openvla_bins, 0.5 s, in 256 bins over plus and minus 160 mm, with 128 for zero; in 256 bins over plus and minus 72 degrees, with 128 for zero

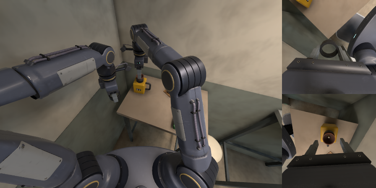R -6 -134 644, 0 62 78, 8 -78 62, 74. L -135 5 531, 0 62 78, 34 74 -58, 57. Base. Camera 1407, 0 -62 -78

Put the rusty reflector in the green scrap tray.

129 130 130 128 128 128 158 129 128 127 128 128 128 106 128 128 128
